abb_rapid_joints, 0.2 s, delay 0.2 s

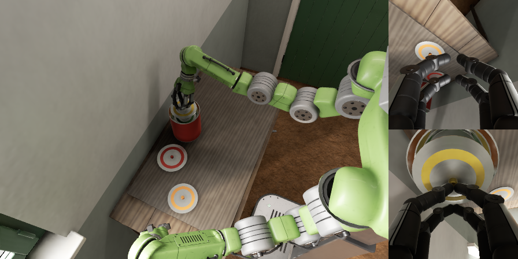R joints 0 48 35 25 65 -125 -112, 711 -106 236, 11 35 -93, -95 32 1, 0, tips 19 -6 146, 18 9 147, -18 5 145, -18 -5 145. L joints 38 6 83 28 142 151 -48, 521 420 244, 25 -28 -93, 75 67 0, 8, tips 18 12 146, 18 -12 147, -18 -11 146, -18 11 146. Torso joints 768. Base. Camera 281 491 1167, 29 -46 -84, -90 -44 -6
T_ROB_R: MoveAbsJ [-0.2,48.4,35.4,24.6,64.9,-124.9,-112.2], vmax, fine, tool0;
T_ROB_R: g_MoveTo 0.0;
T_ROB_R: Set_thumb [18.9,-6.4,146.0];
T_ROB_R: Set_index [18.4,9.1,146.6];
T_ROB_R: Set_middle [-18.4,4.9,145.1];
T_ROB_R: Set_ring [-18.4,-4.7,144.8];
T_ROB_L: MoveAbsJ [38.0,6.4,82.8,28.2,141.7,150.7,-48.0], vmax, fine, tool0;
T_ROB_L: g_MoveTo 7.8;
T_ROB_L: Set_thumb [18.4,12.1,146.4];
T_ROB_L: Set_index [18.4,-11.8,146.8];
T_ROB_L: Set_middle [-18.4,-11.5,146.3];
T_ROB_L: Set_ring [-18.4,11.2,146.1];
Set_torso [768.5];
Set_base [0.0,0.0,0.0];

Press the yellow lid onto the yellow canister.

T_ROB_R: MoveAbsJ [-0.3,47.7,35.3,25.2,64.3,-124.3,-112.5], vmax, fine, tool0;
T_ROB_R: Set_thumb [18.9,4.6,141.0];
T_ROB_R: Set_index [18.4,-7.8,138.6];
T_ROB_R: Set_middle [-18.4,-9.1,138.1];
T_ROB_R: Set_ring [-18.4,8.3,138.8];
T_ROB_L: MoveAbsJ [37.9,6.5,82.8,28.2,141.7,150.7,-48.0], vmax, fine, tool0;
T_ROB_L: g_MoveTo 8.3;
T_ROB_L: Set_thumb [18.4,11.8,146.5];
T_ROB_L: Set_index [18.4,-12.3,146.5];
T_ROB_L: Set_middle [-18.4,-11.8,146.4];
T_ROB_L: Set_ring [-18.4,11.5,146.2];
Set_base [-0.1,0.2,0.0];
